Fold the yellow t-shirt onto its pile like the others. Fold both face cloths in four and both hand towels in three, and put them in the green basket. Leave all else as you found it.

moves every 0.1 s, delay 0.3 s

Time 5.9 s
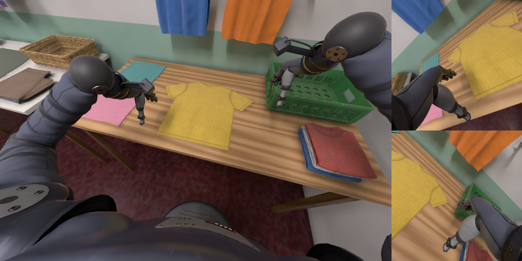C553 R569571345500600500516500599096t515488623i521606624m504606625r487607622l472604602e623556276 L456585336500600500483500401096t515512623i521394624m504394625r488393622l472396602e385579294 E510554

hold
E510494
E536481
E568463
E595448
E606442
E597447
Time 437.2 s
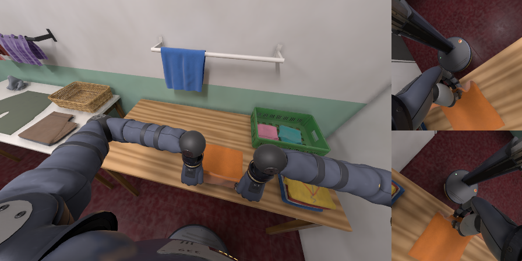C548 R550625297513582556482557420001t516542622i521560626m505556625r488551621l472554610e620575271 L495625310513582556518443580003t515459622i522442624m504439625r488445622l472443609e423578322 E514548

hold
hold
hold
hold
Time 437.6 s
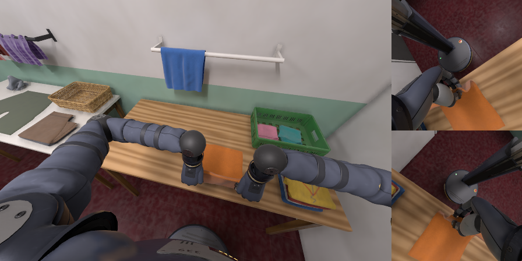C548 R550625297513582556482557420001t516542622i521560626m505556625r488551621l472554610e620575271 L495625310513582556518443580003t515459622i522442624m504439625r488445622l472443609e422578322 E514548

hold
hold
hold
hold
hold
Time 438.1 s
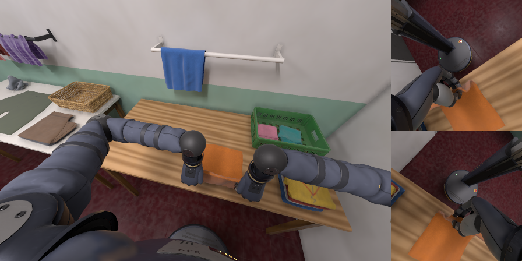C548 R550625297513582556482557420001t516542622i521560626m505556625r488551621l472554610e620575271 L495625310513582556518443580003t515459622i522442624m504439625r488445622l472443609e422578322 E514548

R500500496498500501500 L499500496498500500500
R499500492495500502500 L498500492495500501500
R498500488493500502500 L498500488493500502500
R497500486491500502500 L497500485491500503500
R497500484490500503500 L497501483490500503500
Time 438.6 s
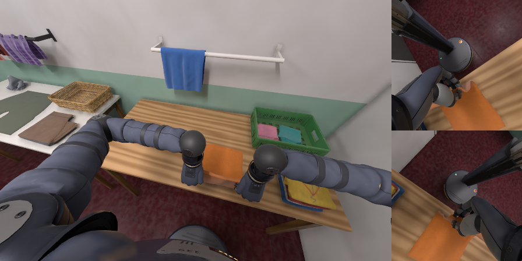C548 R550625296512583554482555419001t516542622i521560626m505556625r488551621l472554610e620575270 L495625308512583554518445582003t515459622i522442624m504439625r488445622l472443609e422579322 E514548

R497500484489500503500 L497501484490500502500
R497501484489500503500 L496501484490500502500
R497502483490500503500 L496501484489500503500
R497501483490500503500 L496501483489500503500
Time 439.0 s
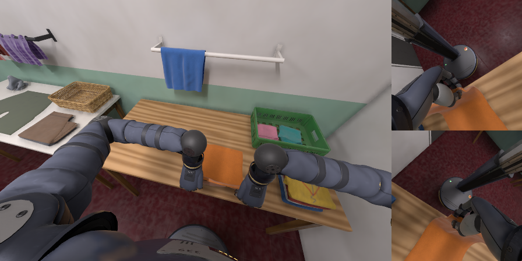C548 R549626289509590542480543412001t516542622i521560626m505556625r488551621l472554610e620576270 L494626301509590542520457588003t515459622i522442624m504439625r488445622l472443609e423580322 E514548

R497501484490500502500 L496501484490500502500
R497501488492500502500 L497501488493500501500
R498501492495500501500 L498501492495500501500
R499500496
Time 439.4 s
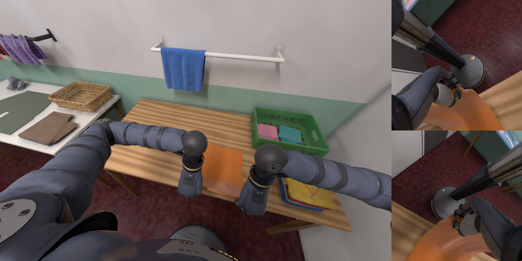C548 R547626281505596527479527406001t516542622i521560626m505556625r488551621l472554610e620578269 L492626293506596527521473594003t515459622i522442624m504439625r488445622l472443609e423583321 E514548

R500500498499500500500
hold
hold
hold
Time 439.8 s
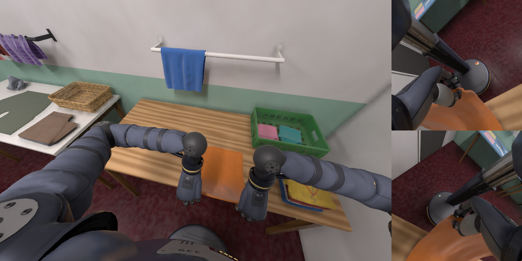C548 R547627278505598521478521405001t516543622i521560626m505556625r488551621l472554610e620578269 L492627290505598520521479595003t515459622i522442624m504439625r488445622l472443609e423584320 E514548

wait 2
R498500495498500501500 L499500497498500501500
R497500492497500501500 L498501496497500501500
R499502498498500501500 L499503500498500501500
R502504506 L500505507
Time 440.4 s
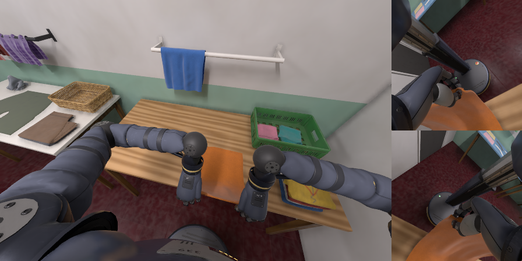C548 R546627277504598519478520404001t516543622i521560626m505556625r488551621l472554610e620579268 L491627290504598519522480596003t515459622i522442624m504439625r488445622l472443609e423584320 E514548

R504506516 L503507514499500500500
R506508522 L504508519
R506509523499500500500 L504509520
R506509521 L504509519499500500500
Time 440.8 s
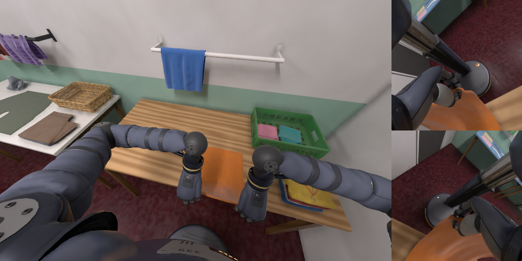C548 R547629279504598517478518404001t516543622i521560626m505556625r488551621l472554610e619579269 L492629293504598517522482596003t515459622i522442624m504439625r488445622l472443609e423584320 E514548

R505510519499500501500 L504510518
R505511518499500501500 L504511518499501501500
R505511518499500500500 L504511518499501501500
R505511518499500500500 L504511518499500500500
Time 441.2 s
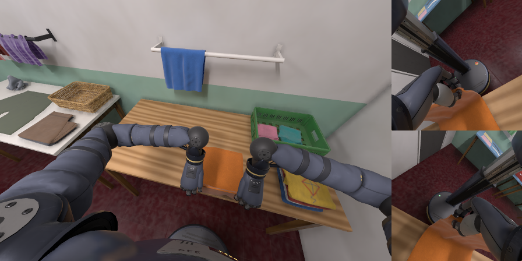C548 R549633289503599515478516404001t516543622i521560626m505556625r488551621l472554610e618580270 L494633301504599516522484596003t515459622i522443624m504439625r488445622l472443609e424585320 E514548

R505512517498500501500 L504512518498500500500
R504513517497500501500 L504513518497500501500
R504513517497500501500e493501508 L503514517497500501500i499505499
R505514516497500501500 L504514516497500501500
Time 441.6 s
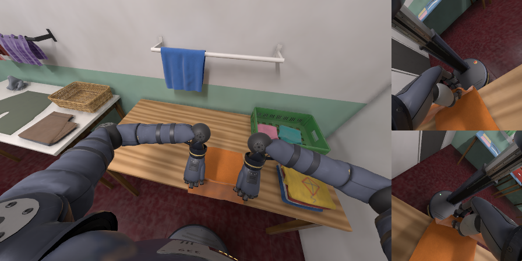C548 R551638297502599513478513403001t516543622i521560626m505556625r488551621l472554610e615582272 L495638309503599513522487597003t515459622i522443624m504439625r488445622l472443609e426586320 E514548

R504514516497500501500 L504515516496500501500
R504515515496500501500 L503515516496500501500i500505498l500501500
R504516515496500501500 L503515515496500501500t502492497r500501500
R504516514496500501500 L503516514496500501500
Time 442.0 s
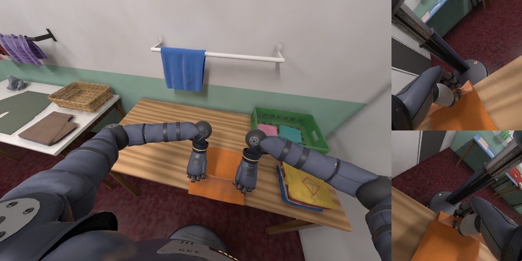C548 R553645304501600507478507403001t516543622i521560626m505556625r488551621l472554610e612583276 L497645316501600507523493597003t515460622i521443625m504439625r488445622l472443609e431588320 E514548

R504516514495500501500 L503517514495500501500t502492498
R503517513494500502500 L503518513495500501500
R503518512494500502500 L503519512495500501500
R503519511494500501500 L502519511494500501500i499506498m500505498l500501500
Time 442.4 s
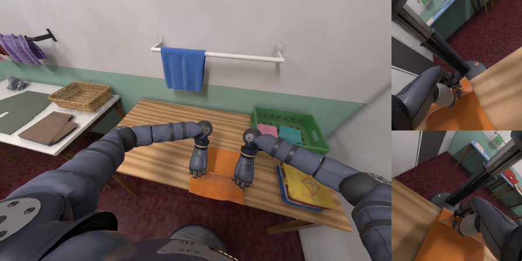C548 R554652310500600500477500403001t516543622i521560626m505556625r488551621l472554610e606586279 L498652323499600499522501597003t515460622i521443624m504439625r488446622l472443609e437590320 E514548

R503519511494500501500 L502519510493500502500
R502519509493499502500 L502519509493500502500
R502515506495500502500 L502515506495500502500
R501510503497500501500 L501510504497500501500
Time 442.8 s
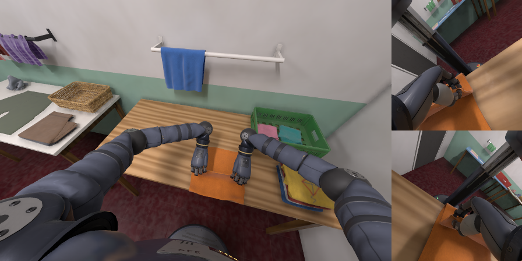C548 R555660315497599489478489403001t516543622i521560626m505556625r488551621l472554610e597590284 L499661327497599489522511597003t515460623i521443625m504440625r488446622l472444609e446593319 E514548

L500505501
hold
R500499499500500500500 L499500500500500500500
R501500500
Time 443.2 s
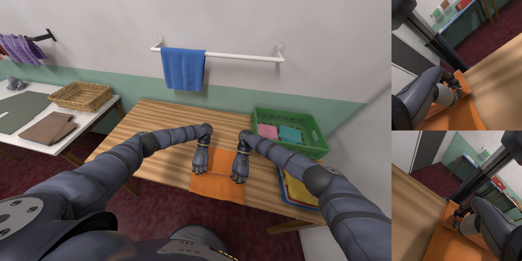C548 R555665317495598483478483404001t516543622i521560626m505557625r488551621l472554610e590592286 L500665329496598483522517596003t515460623i521443625m504440625r488446622l472444609e453594318 E514548

hold
hold
R499494497502500499500 L499494497502500500500e491495503
R499488494504500499500 L498487494504500499500
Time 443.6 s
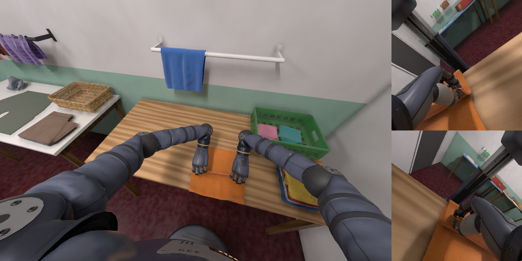C548 R555665317496598483478483404001t516543622i521560626m505557625r488551621l472554610e590592286 L500666329496598483522518596003t515460623i521443625m504440625r488446622l472444609e453594318 E514548

R498482490505500499500 L497481490506500498500
R497477487507500498500e526488490 L497477487507500498500
R497475485508500498500 L496475485507500498500t502491497
R497476483507500498500 L496476484507500498500
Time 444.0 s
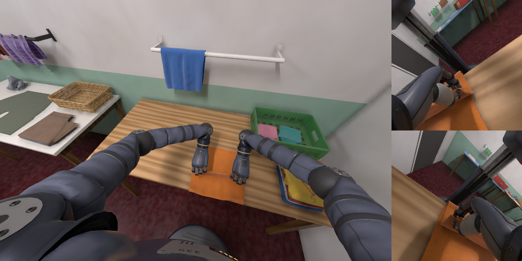C548 R555661314497599488478488403001t516543622i521560626m505557625r488551621l472554610e596591283 L499661327497599489522512597003t515460623i521443625m504440625r488446622l472444609e446592320 E514548

R496477482506501499500 L496477483506500498500
R496478482505501499500 L495477482505499499500r500501500
R496478481504500499500 L495478481504499499500
R495478481504500499500 L495479480504500499500
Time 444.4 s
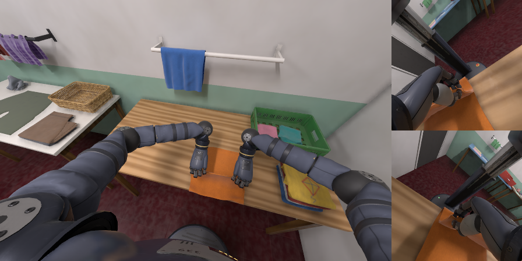C548 R554650308500600499478500403001t516542622i521560626m505556625r488551621l472554610e607586279 L498650321500600500523500597003t515460623i521443625m504440625r488446622l472444609e435589320 E514548

R494479480505500499500 L495479479505500499500
R495481479505500499500 L494480479505500499500e487491501
R495482478504500499500 L495482478504500499500
R495483478503500500500 L495483478503500499500
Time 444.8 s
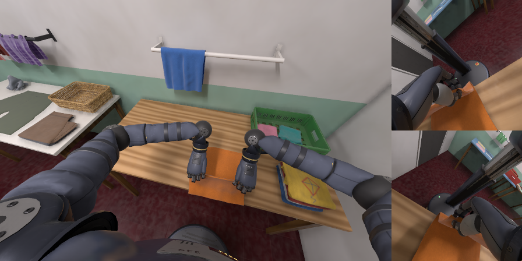C548 R551641300502600507478507403001t516542622i521560626m505556625r488551621l472554610e613583274 L496641312501600508522492597003t515460623i521444624m504440625r488446622l472444609e428587320 E514548

R494483477503500500500 L494483477503500499500
R494484476503500499500 L494484476503500499500
R494486476503500499500e506494496 L494487476502500499500
R494489475502500500500e505495496 L494489476502500500500
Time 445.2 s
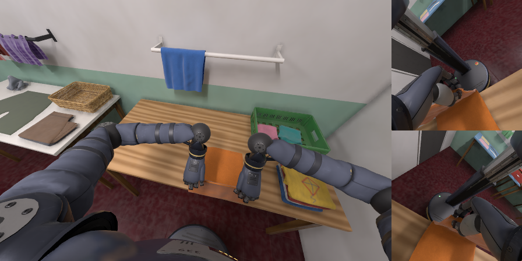C548 R549633290503599513478514403001t516542623i521560626m505556625r488551621l472554610e617580271 L494633302503599514522486597003t515460623i521444624m504440625r488446622l472444609e424585320 E514548

R494492474501500500500 L494492477
R494494475 L495494479500500500500
R495497480 L496497483
R497499487 L497499489
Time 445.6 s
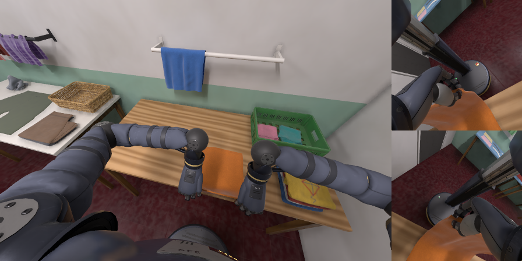C548 R547628279504598517478518404001t516542623i521560626m505556625r488551621l472554610e619579269 L492628292504598517522482596003t515460623i521444624m504441625r488446622l472444609e423584320 E514548

R499499494 L499499495
hold
R500500500 L500500500
hold
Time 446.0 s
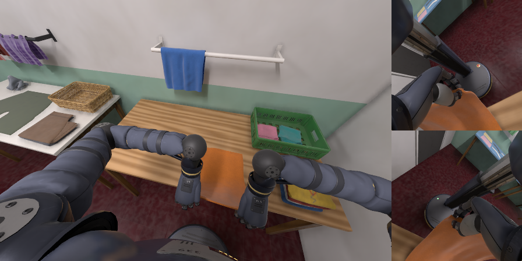C548 R545627273504598517478518404001t516542623i521560626m505556625r488551621l472554610e620579268 L491627287504598517522482596003t515460623i521444624m504441625r488446622l472444609e423585320 E514548

hold
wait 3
R501503503 L500504502
R501507506 L501508505
R502512510 L501512508
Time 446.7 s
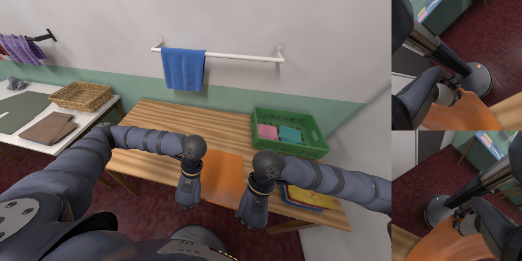C548 R545627273504598517478517404001t516542623i521560626m505556625r488551621l472554610e620579268 L491627287504598517522483596003t515460623i521444624m504441625r488446622l472444609e423585320 E514548

R503516512 L502516510
R503518512 L502518510
R503518511 L502519509
R503519510 L502519509
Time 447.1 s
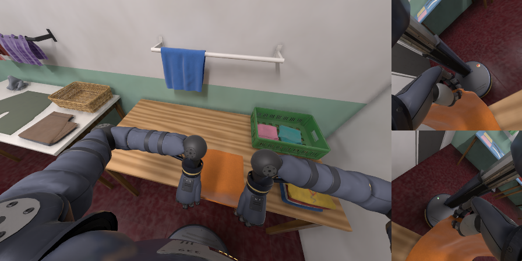C548 R546631276504599517478517404001t516542623i521560626m505556625r488551621l472554610e619581268 L491631289504598517522483596003t515460623i521444624m504441625r488446622l472444609e422587319 E514548

R503519509 L502519510
R503517510499500501500 L502518511499500500500
R503516513498500501500 L502516513498500500500
R504515515497500501500 L503514515497500500500
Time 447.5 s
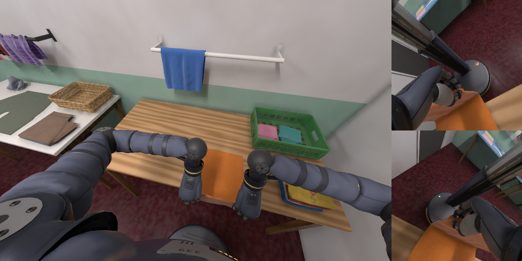C548 R547640281504599517478517404001t516542623i521560626m505556625r488551621l472554610e618584267 L492640294504599517522483596003t515460623i521444624m504441625r488446622l472444609e422589317 E514548

R505513517497500501500 L504514517497500501500
R505513518497500501500 L504513518496500501500
R505513518496500501500 L504513518496500501500
R504512518495500501500 L504512518495500501500
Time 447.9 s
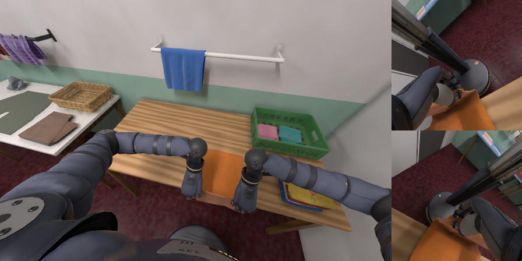C548 R549647287503599513478513403001t516542623i521560626m505556625r488551621l472554610e616586269 L493647300503599513522487597003t515460623i521444624m504441625r488446622l472444609e424591317 E514548

R505512518494500501500 L504512518494500501500
R504512518494500502500 L504512518494500501500
R504512518495500502500 L504513518495500502500
R505512517494500502500 L504513518494500502500
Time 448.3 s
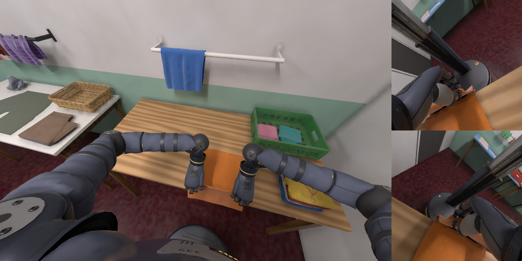C548 R550653295502600505478506403001t516542622i521560626m505556625r488551621l472554610e611588272 L495653307501600505522495597003t515460623i521444624m504441625r488446622l472444609e428592317 E514548

R505513517494500502500 L504513518494500501500
R504513518493500501500e482502515 L504513518494500501500
R504514518493500501500 L504514518493501502500
R504514518494500502500 L504514517493500502500
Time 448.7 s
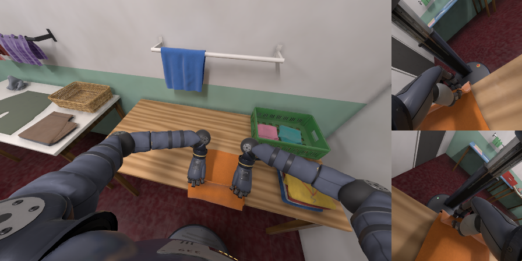C548 R552658302499600495478495403001t516542622i521560626m505556625r488551621l472554610e605591277 L497659315499600495522505597002t515460623i521444625m504441625r488446622l472444609e436594318 E514548

R504514516494500502500 L504514516494500502500
R503510511496499501500 L503511511496500501500
R502507506498499500500 L501507507
R501503503 L500503503500500500500
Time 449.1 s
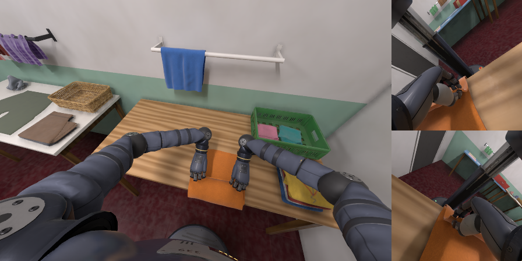C548 R554665310496599485478484404001t516543622i521560626m505556625r488551621l472554610e595592283 L498665323497599484522516596002t515460623i521443625m504441625r488446622l472444609e447596318 E514548

hold
hold
hold
hold
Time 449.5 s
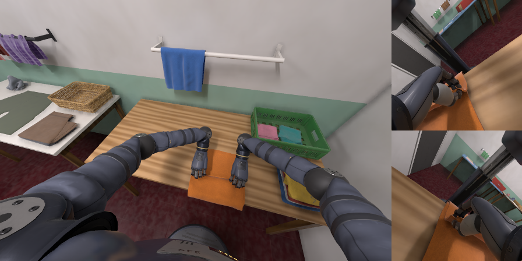C548 R554667313496598481479481404001t516543622i521560626m505556625r488551621l472554610e592593285 L499667325496598481522519596002t515460623i521443625m504441625r488446622l472444609e451596317 E514548

hold
R501502501 L500502501
R502504502 L500504502
R501505502500501501500 L501505502
R501505501 L501505502500500501500
